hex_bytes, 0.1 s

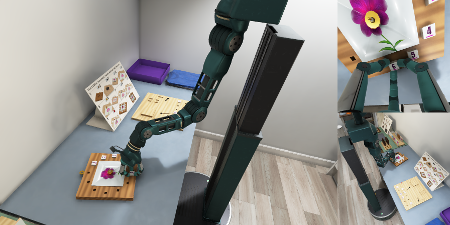R -105 818 595, 0 100 0, 75 0 66, 21, tips 0 -20 153, 15 9 152, -17 10 153. Base. Camera 857, 5 60 80, 100 -9 0

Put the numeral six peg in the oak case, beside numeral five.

800800800800800800F408007C781382681D8157C7839826800800800
